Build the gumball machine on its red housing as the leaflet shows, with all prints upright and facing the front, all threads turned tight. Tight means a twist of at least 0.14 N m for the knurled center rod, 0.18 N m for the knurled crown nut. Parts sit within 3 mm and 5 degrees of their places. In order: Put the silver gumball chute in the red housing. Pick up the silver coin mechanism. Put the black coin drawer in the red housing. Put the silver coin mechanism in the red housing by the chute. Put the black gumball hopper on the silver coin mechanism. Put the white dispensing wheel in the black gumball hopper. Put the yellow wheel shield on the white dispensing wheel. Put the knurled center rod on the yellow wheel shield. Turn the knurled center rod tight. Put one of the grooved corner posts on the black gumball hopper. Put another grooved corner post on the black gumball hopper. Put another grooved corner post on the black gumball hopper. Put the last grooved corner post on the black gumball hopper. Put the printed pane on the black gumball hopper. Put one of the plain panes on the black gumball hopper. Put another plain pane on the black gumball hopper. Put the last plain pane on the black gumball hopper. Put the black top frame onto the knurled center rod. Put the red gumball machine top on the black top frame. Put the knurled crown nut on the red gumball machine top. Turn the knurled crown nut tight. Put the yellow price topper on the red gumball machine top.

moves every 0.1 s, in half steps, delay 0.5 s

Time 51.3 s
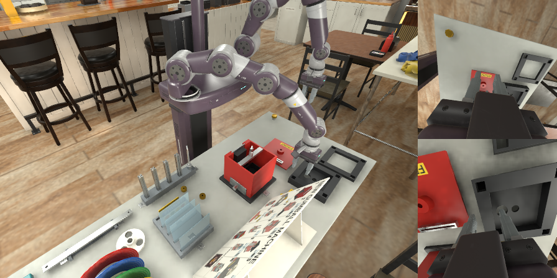C539 R595683417500600500571500430053e544579432 L612633484500600500571500430030e581514498

R497498499500500500460
R498498501500500500460
R498498501500500500490
R498498501500500500490
R498498501500500500490
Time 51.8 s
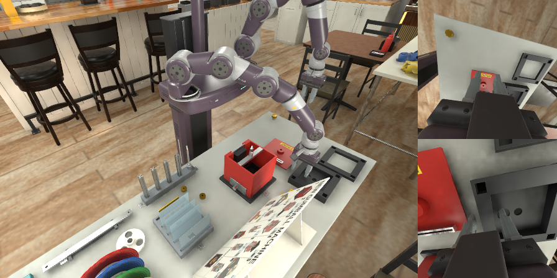C539 R595685417500600500571500430048e544583432 L612633485500600500571500430030e581514498

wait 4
R496472500
R496440500
R501404497
R500380500499500498500
R498366501
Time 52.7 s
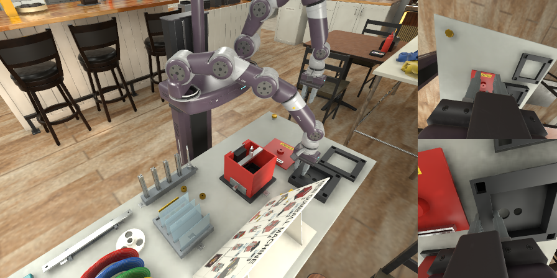C539 R595685417500600500571500429027e544583432 L612633484500600500571500430030e581514498

R496366500
R485370499
R470376500
R437394504500502500500
R408414504
